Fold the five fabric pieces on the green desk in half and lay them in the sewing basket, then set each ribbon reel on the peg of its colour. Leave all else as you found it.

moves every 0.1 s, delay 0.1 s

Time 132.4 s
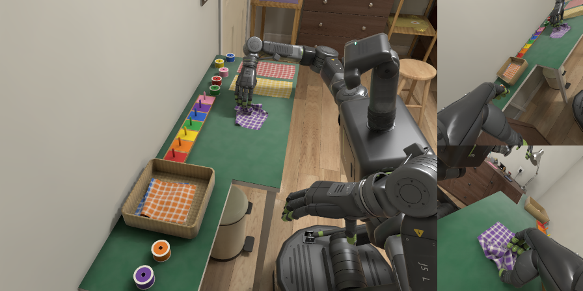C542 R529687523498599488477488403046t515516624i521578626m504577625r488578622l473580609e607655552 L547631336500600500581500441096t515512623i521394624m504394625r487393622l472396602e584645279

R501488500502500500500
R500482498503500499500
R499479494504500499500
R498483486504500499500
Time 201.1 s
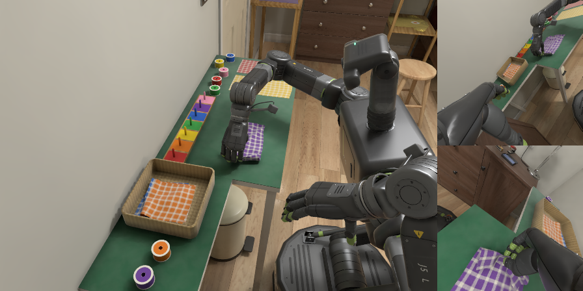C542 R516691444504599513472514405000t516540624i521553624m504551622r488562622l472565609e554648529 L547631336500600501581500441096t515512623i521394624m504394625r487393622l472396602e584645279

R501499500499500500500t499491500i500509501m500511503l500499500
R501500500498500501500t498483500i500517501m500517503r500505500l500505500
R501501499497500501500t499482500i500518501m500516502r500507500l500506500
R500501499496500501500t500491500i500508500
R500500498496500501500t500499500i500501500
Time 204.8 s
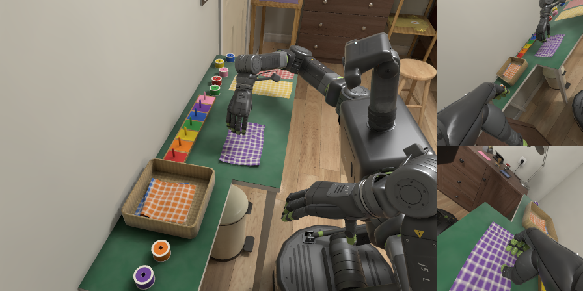C542 R520679470500600500474500403029t515525624i521569625m504569625r488569622l472571609e578651545 L547631336500600501581500441096t515512623i521394624m504394625r487393622l472396602e585645279

hold
R501502498500499500500
R501505496500498500500
R502508493500497500500
R502510491500497500500
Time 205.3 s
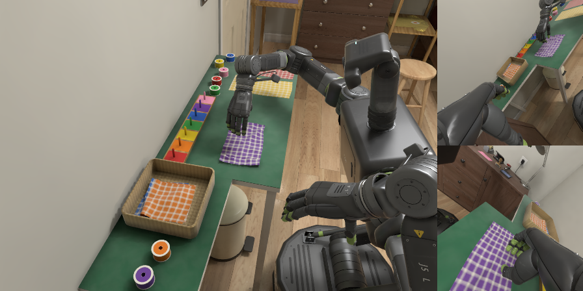C542 R520681469500600500475500403029t515525624i521569625m504569625r488569622l472571609e577651544 L547631336500600500581500441096t515512623i521394624m504394625r487393622l472396602e585645279

R502513490500496500500
R501515491500496500500
R501516494e497502499
R501515496
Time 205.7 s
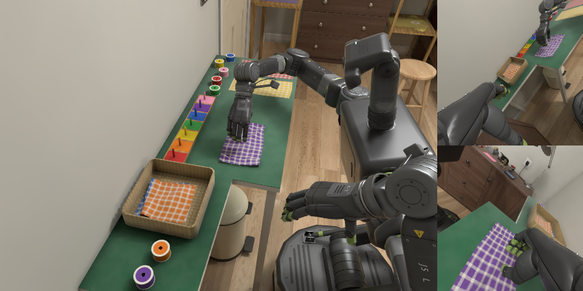C542 R520686465501600500480500402029t515525624i521569625m504569625r488569622l472571609e575653543 L547631336500600500581500441096t515512623i521394624m504394625r487393622l472396602e584645279

R502512499
R502509500
R501508501
R500507500
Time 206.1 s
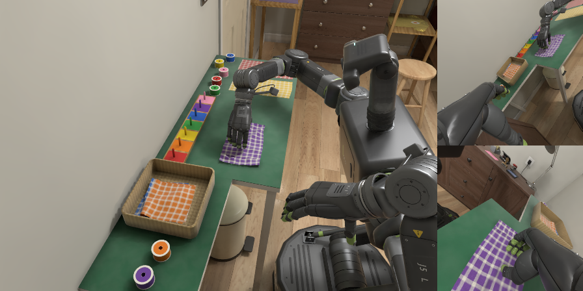C542 R521691464501600500481500402029t515525624i521569625m504569625r488569622l472571609e575654544 L547631336500600501581500441096t515512623i521394624m504394625r487393622l472396602e584645279

R500505500
R501503500
R501502501
hold
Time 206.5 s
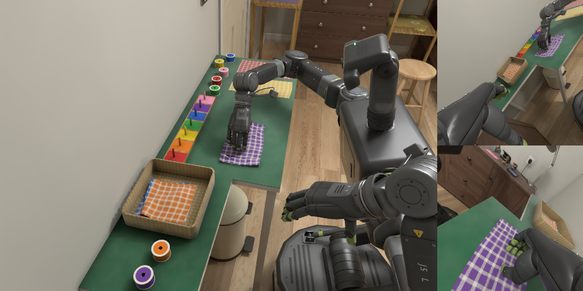C542 R520693464500600500480500402029t515524624i521569625m504569625r488569622l472571609e575655544 L547631336500600501581500441096t515512623i521394624m504394625r487393622l472396602e584645279

Rt501504500i500498500m500499500r500496500l500496500
Rt501510498i500495499m500498499r500495500
Rt501516496i500492498m500496499l501496500
Rt501513497i500494499r500497500l501497500
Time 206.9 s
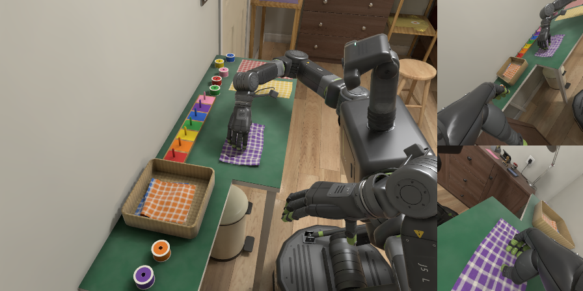C542 R520693464500600500480500402023t515529623i521565625m504568624r488565622l472567609e575655544 L547631336500600500581500441096t515512623i521394624m504394625r487393622l472396602e584645279

Rt500504499i500498500
Rt500497502m500499501r500497500l500498500
Rt499494503i500500501m500498501r500499500
Rt501507501i500491500m500489499
R502501501m500488498l500501500
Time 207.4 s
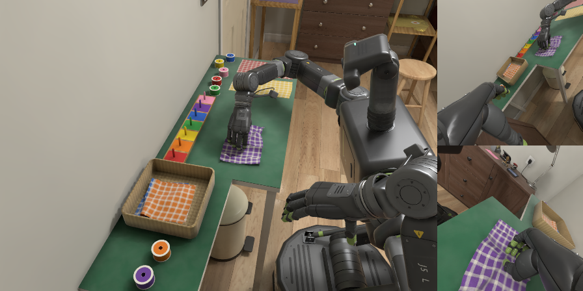C542 R520693464500600500481500402013t515535623i521561625m504564625r488562622l473564609e575655544 L547631336500600501581500441096t515512623i521394624m504394625r487393622l472396602e584645279

Rt501509499i500489498m500488497
Rt501511498i500492497
Rt502514497i500495498
Rt502517496
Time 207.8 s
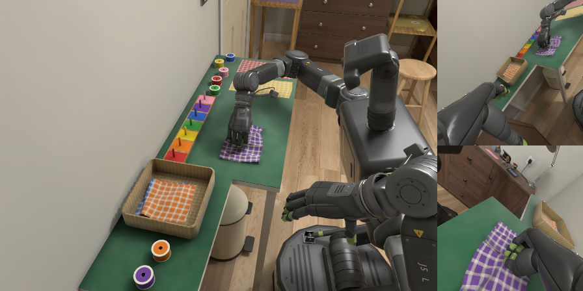C542 R520693464500600500480500402000t515540624i521553624m504552622r488562622l473565609e575655544 L547631336500600500581500441096t515512623i521394624m504394625r487393622l472396602e584645279

Rt502518494
Rt501505498i499497499
Rt502499499
Rt502498500
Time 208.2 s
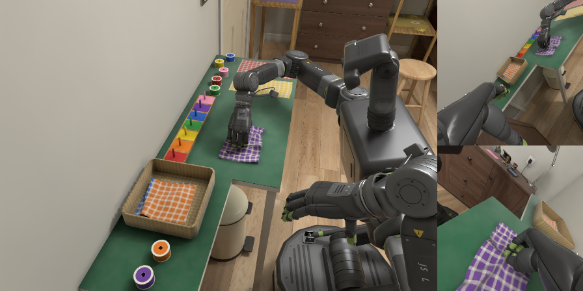C542 R521693464500600500481500402000t515546623i521554624m504551622r488562622l473565609e575655544 L547631336500600500581500441096t515512623i521394624m504394625r487393622l472396602e584645279

Rt502498500
hold
hold
R501498502
R501495502
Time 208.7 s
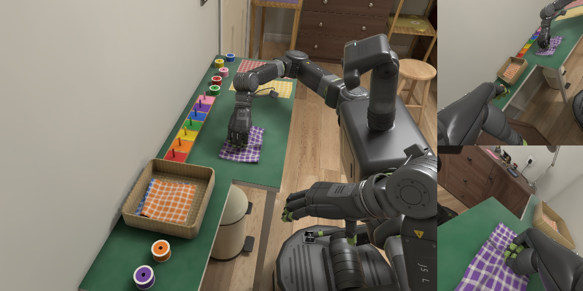C542 R521693464500600500481500402000t515543623i521553624m504550622r488562622l473565609e575655544 L547631336500600501581500441096t515512623i521394624m504394625r487393622l472396602e584645279

R500492501
R501488500
R501485500
R501482500
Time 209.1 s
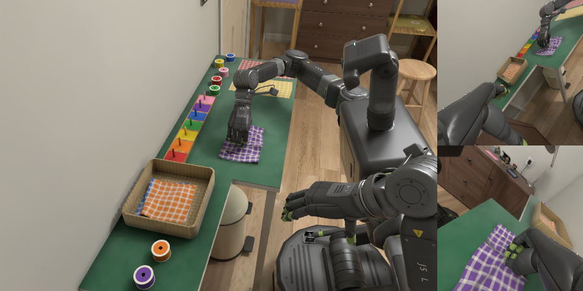C542 R521689464500600500480500402000t515542624i521552624m504550622r488562622l473565609e575654544 L547631336500600501581500441096t515512623i521394624m504394625r487393622l472396602e584645279

R501480500
R501478500
R501478500
R501478500
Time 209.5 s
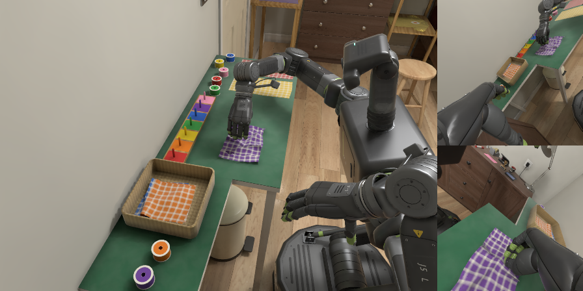C542 R520681464500600500480500402000t515542624i521552624m504550622r488562622l473565609e574651543 L547631336500600500581500441096t515512623i521394624m504394625r487393622l472396602e584645279

R501485500
hold
R501499501
hold
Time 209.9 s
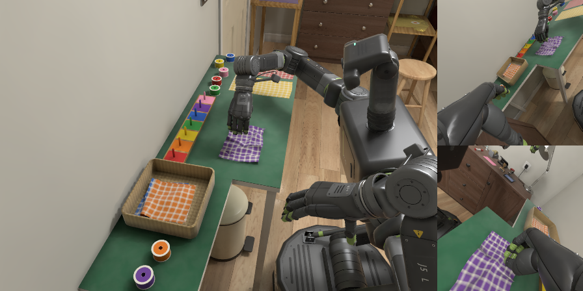C542 R520678464500600500481500402000t515542624i521552624m504550622r488562622l473565609e573650543 L547631336500600501581500441096t515512623i521394624m504394625r487393622l472396602e584645279

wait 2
R501502501t500494501i500506502m500508504r500496500l500496500
R500505501500501500500t500488501i500512502m500513504r500502500l500501500
R500508502500502500500t500487500i500513501m500514502r500505500l500504500
R500510502500503501500l500505500e505500502
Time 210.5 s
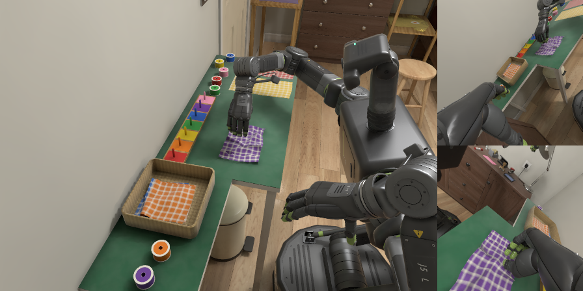C542 R520679464501600500480500402012t515534625i521560625m504560625r488562622l472564609e573651543 L547631336500600501581500441096t515512623i521394624m504394625r487393622l472396602e584645279

R500512502500503501500t500496500m500504500
R500513501500503500500
R499514501500503500500
R499514502
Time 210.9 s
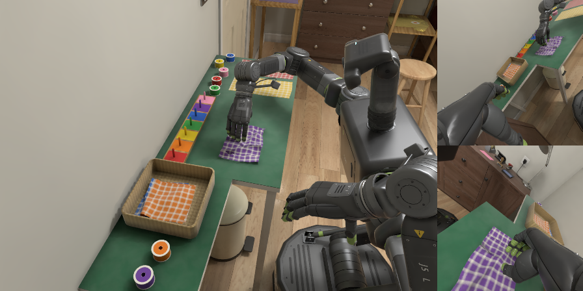C542 R520685465500600500475500403023t515527624i521566625m504566625r488566622l472568609e575652544 L547631336500600501581500441096t515512623i521394624m504394625r487393622l472396602e584645279

R500513502
R501512501500501500500
R501509500
R501507500
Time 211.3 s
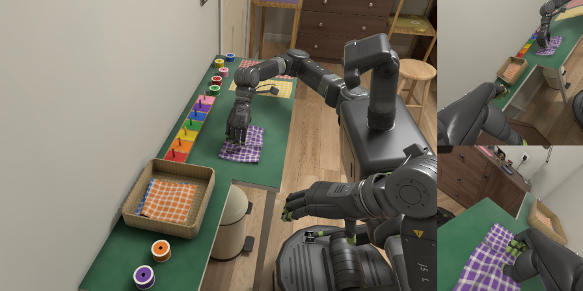C542 R519690465500600500474500404023t515527624i521566625m504566625r488566622l472568609e576654544 L547631336500600501581500441096t515512623i521394624m504394625r487393622l472396602e584645279

R501506500
R501507500
R501505500
R501503501
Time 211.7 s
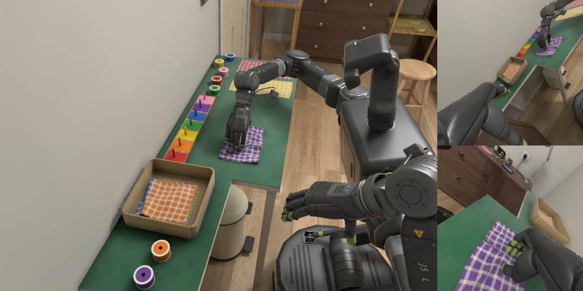C542 R519693465500600500474500403024t515527624i521566625m504566625r488566622l472568609e576655544 L547631336500600501581500441096t515512623i521394624m504394625r487393622l472396602e584645279

hold
hold
hold
Rt501508500i500492500m500492500r500498500l500498500
hold
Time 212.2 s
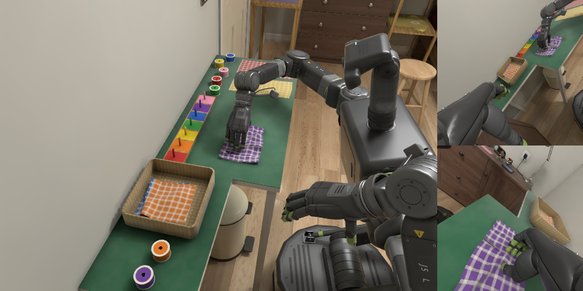C542 R519693465500600500474500403021t515528625i521565625m504564625r488566622l472568609e576655544 L547631336500600501581500441096t515512623i521394624m504394625r487393622l472396602e584645279

Rt501512499
R501502500t502515498
Rt502516497
hold
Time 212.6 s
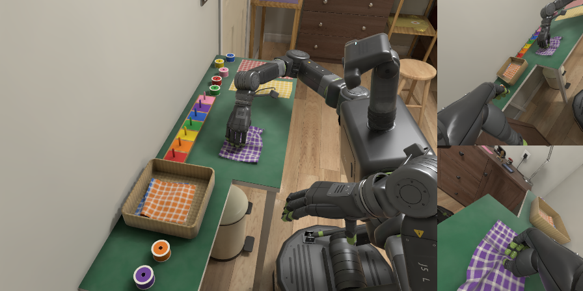C542 R519693466500600500474500404004t516539624i521558625m504558625r488565622l472566609e576655544 L547631336500600500581500441096t515512623i521394624m504394625r487393622l472396602e584645279

Rt500501499
Rt499495500
Rt499494500
Rt499494501
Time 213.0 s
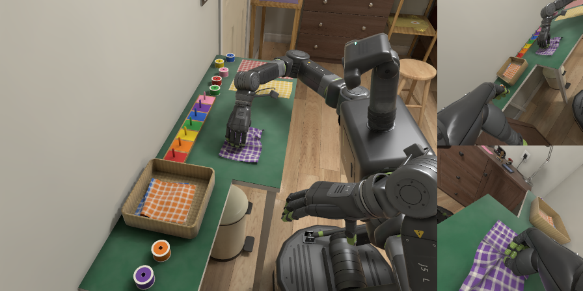C542 R519693465500600500474500404003t516539624i521558625m504558625r488565622l472566609e576655544 L547631336500600501581500441096t515512623i521394624m504394625r487393622l472396602e584645279

R501501500
Rt500497501
Rt500497501
Rt501506499i500492498m501492497r500498500l500498500
Rt501508499
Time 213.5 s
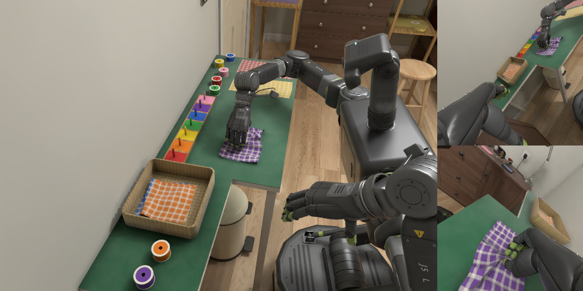C542 R519693465500600500474500404002t516538624i521556625m504556624r488564622l472566609e576655544 L547631336500600501581500441096t515512623i521394624m504394625r487393622l472396602e584645279

Rl500499500
hold
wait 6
R501499500
R501496500
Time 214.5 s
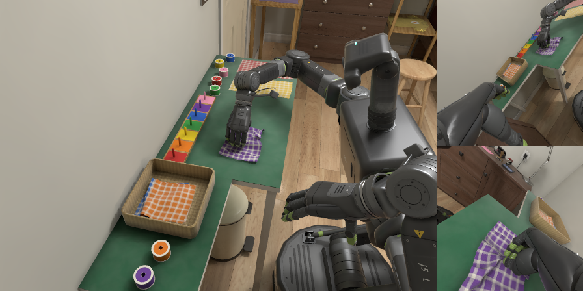C542 R519693465500600500474500404000t516539625i521554625m505552623r488563622l472565609e576655544 L547631336500600501581500441096t515512623i521394624m504394625r487393622l472396602e584645279

R501493500
R501489501
R501485501t501507499
R501482500
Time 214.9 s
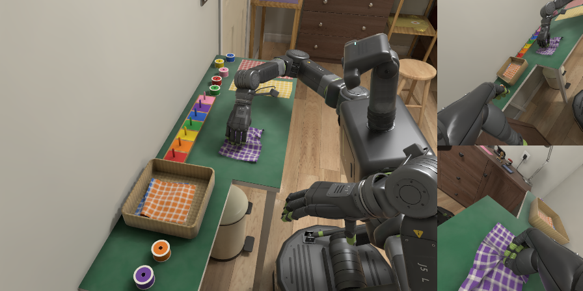C542 R520691465500600500474500403000t516539625i521554625m505552623r488563622l472565609e576654544 L547631336500600500581500441096t515512623i521394624m504394625r487393622l472396602e584645279

R500480500
R500478500e497491499
R501477500e498489499
R502478500
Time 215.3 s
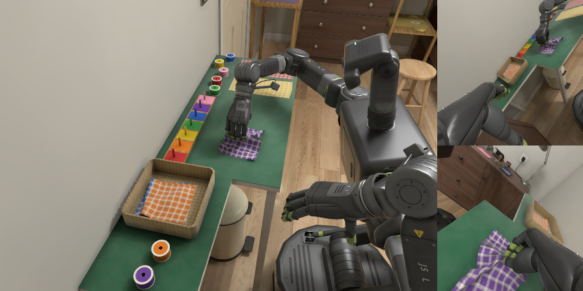C542 R519683465500600500474500404000t516540625i521554625m505552623r488563622l472565609e575652544 L547631336500600500581500441096t515512623i521394624m504394625r487393622l472396602e584645279

R501485501
hold
hold
R501499500
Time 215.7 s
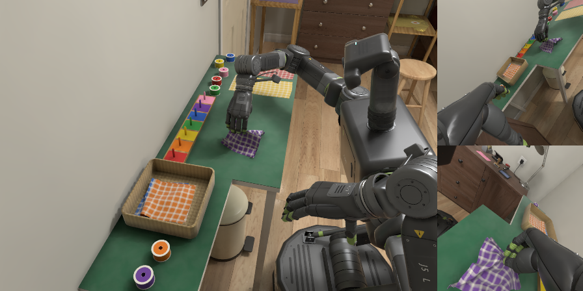C542 R519678465500600500474500404000t516540625i521554625m505552623r488563622l472565609e574649543 L547631336500600501581500441096t515512623i521394624m504394625r487393622l472396602e584645279

hold
hold
hold
hold
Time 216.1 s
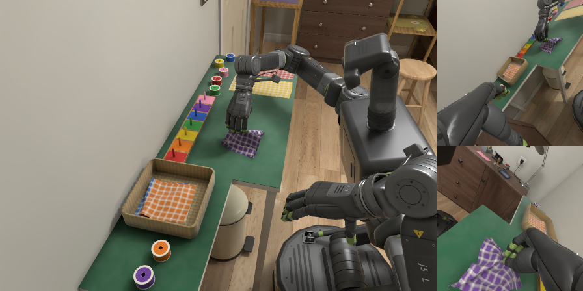C542 R519678465500600500474500403000t516540625i521554625m505552623r488563622l472565609e574649543 L547631336500600501581500441096t515512623i521394624m504394625r487393622l472396602e584645279

R501493500
R501486499500501500500
R501477498500502500500
R501471497500502500500
R500466496500502500500
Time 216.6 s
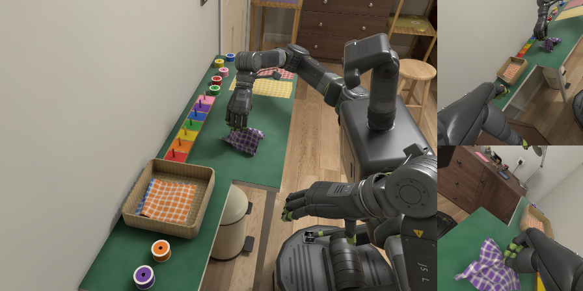C542 R519672465500600500472500404000t516540625i521554625m505552623r488563622l472565609e573647542 L547631336500600500581500441096t515512623i521394624m504394625r487393622l472396602e584645279

R499463495500503500500
R499463492500503500500e490482492
R498466488499504500500e489480490
R497474483500507500500
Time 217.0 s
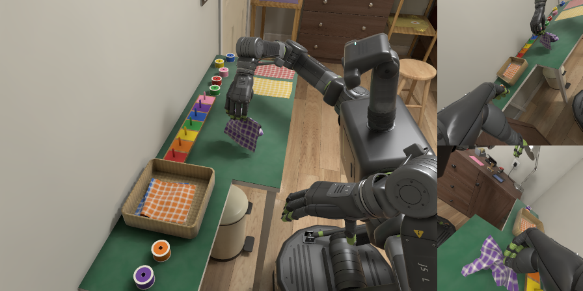C542 R519658462500600500469500405000t516540625i521554625m505552623r488563622l472565609e569640539 L547631336500600500581500441096t515512623i521394624m504394625r487393622l472396602e585645279

R496483479500510500500
R495492475500513501500
R495496472500515501500
R494499468500516500500
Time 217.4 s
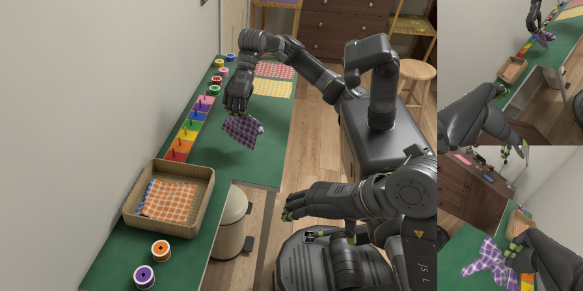C542 R516652453500600500455500411000t516540625i521554625m505552623r488563622l472565609e563635534 L547631336500600500581500441096t515512623i521394624m504394625r487393622l472396602e584645279

R494499466499516500500
R493500465499516500500
R493500466500515501500e482482477
R493500465500515501500e483480474
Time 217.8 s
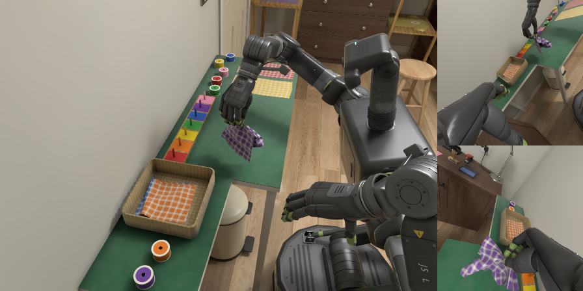C542 R514652440501600500437500423000t516540625i521554625m505552623r488563622l472565609e556629526 L547631336500600500581500441096t515512623i521394624m504394625r487393622l472396602e584645279

R493500465500516501500e484479472
R493500465499516500500e483481469 Le501500500
R493500466500516500500e484481466
R493499467500515501500
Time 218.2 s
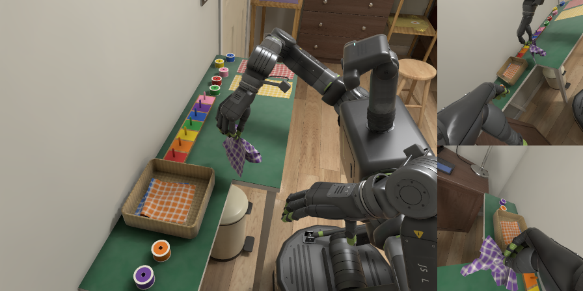C542 R511653427500600500423500436000t516540625i521554625m505552623r488563622l472565609e551623517 L547631335500600500581500441096t515512623i521394624m504394625r487393622l472396602e584645279

R493500467500516501500
R493500466499516501500
R493500465499516500500
R493500466500515500500
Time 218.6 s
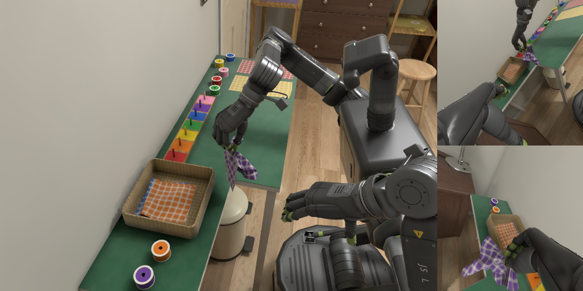C542 R507653411500600500410500456000t516540625i521554625m505552623r488563622l472565609e544615498 L547631336500600501581500441096t515512623i521394624m504394625r487393622l472396602e584645279

R493499467500515500500e494485456
R494500469500514501500
R495500472500513501500
R496500478500511501500
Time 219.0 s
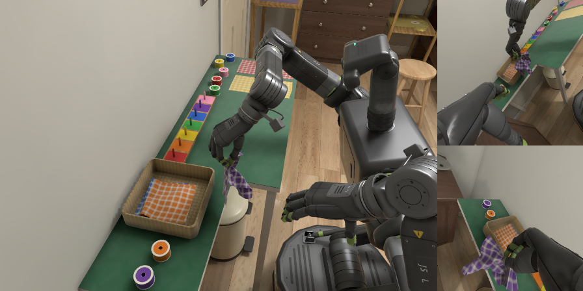C542 R504653398500600500403500475000t516540625i521554625m505552623r488563622l472565609e542610481 L547631335500600501581500441096t515512623i521394624m504394625r487393622l472396602e584645279

R496499483500508500500
R498499491
hold
R501499501499500501500
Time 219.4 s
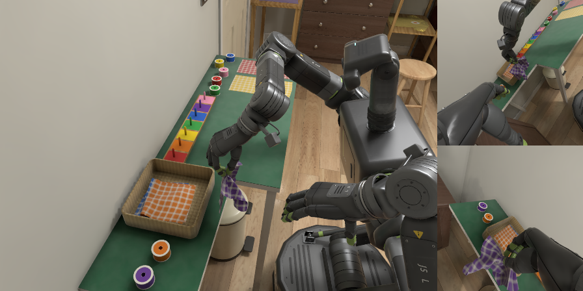C542 R503654392500600501401500484000t516540625i521554625m505552623r488563622l472565609e542609475 L547631335500600501581500441096t515512623i521394624m504394625r487393622l472396602e584645279

hold
hold
R502499501500500500500
hold
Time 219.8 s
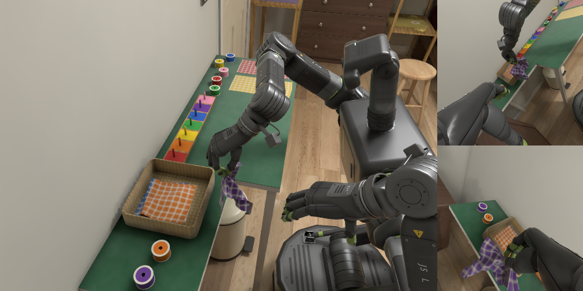C542 R503654392500600500401499484000t516540625i521554625m505552623r488563622l472565609e542609475 L547631336500600501581500441096t515512623i521394624m504394625r487393622l472396602e584645279

hold
R501498501
hold
hold
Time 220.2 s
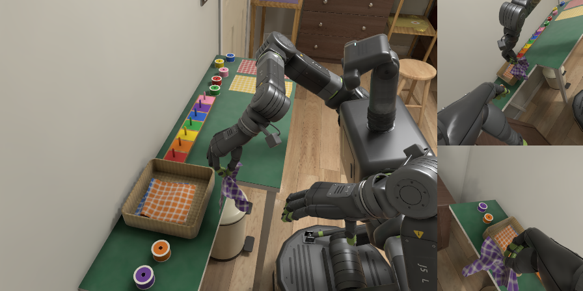C542 R503654392500600500401500484000t516540625i521554625m505552623r488563622l472565609e542609475 L547631336500600501581500441096t515512623i521394624m504394625r487393622l472396602e584645279

R501499501
hold
hold
hold
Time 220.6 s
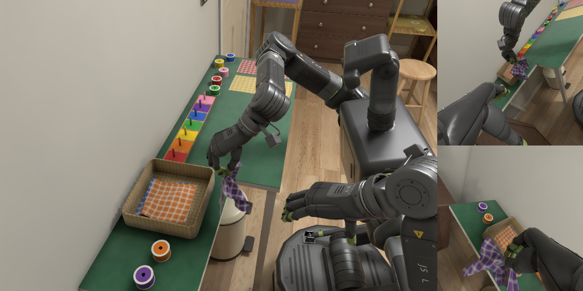C542 R503654392500600500401500484000t516540625i521554625m505552623r488563622l472565609e542609475 L547631336500600501581500441096t515512623i521394624m504394625r487393622l472396602e584645279

R498500502500499500500
R495502502500498500500
R491503503500497500500
R489505504500496500500
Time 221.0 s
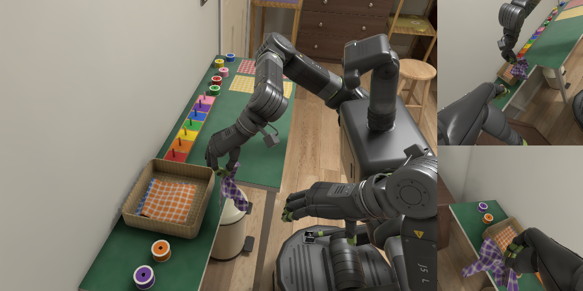C542 R501655392500600500402500482000t516540625i521554625m505552623r488563622l472565609e541611475 L547631336500600501581500441096t515512623i521394624m504394625r487393622l472396602e584645279

R487506505500495500500
R486508504500495500500
R486509504500497501500
R486510504e497506501
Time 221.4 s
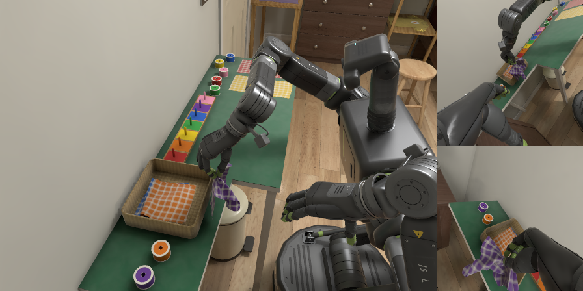C542 R495658394500600500403500476000t516540625i521554625m505552623r488563622l472565609e539615477 L547631336500600501581500441096t515512623i521394624m504394625r487393622l472396602e584645279

R487510504500500502500
R487510504
R487511504500500502500
R486510504
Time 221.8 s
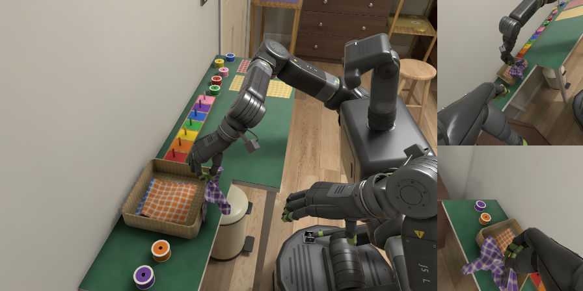C542 R489662395498600501403498476000t516540625i521554625m505552623r488563622l472565609e538617477 L547631336500600501581500441096t515512623i521394624m504394625r487393622l472396602e584645279

R487510504
R487510504500500501500
R486509504500500502500
R486509504
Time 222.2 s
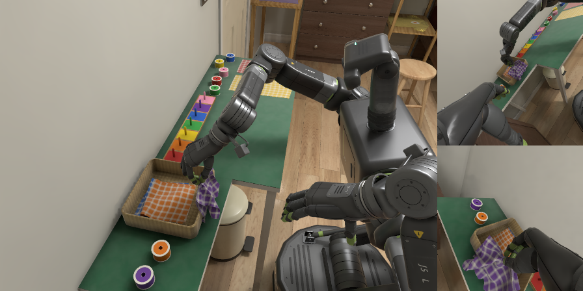C542 R483667396497600501403497476000t516540625i521554625m505552623r488563622l472565609e536621477 L547631336500600501581500441096t515512623i521394624m504394625r487393622l472396602e584645279

R486509504501500502500
R486508504
R486508504
R486508505500500502500e498504497
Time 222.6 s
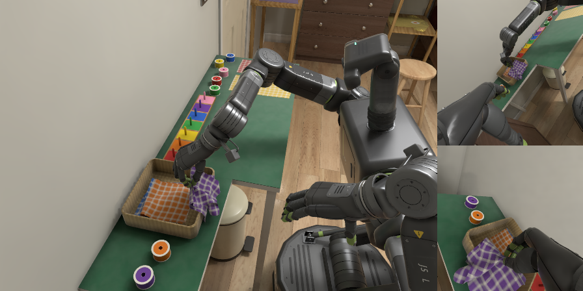C542 R477671397495600501403496476000t516540625i521554625m505552623r488563622l472565609e535624476 L547631336500600501581500441096t515512623i521394624m504394625r487393622l472396602e584645279

R487508505
R488506504
R491505503
R493504502500500501500
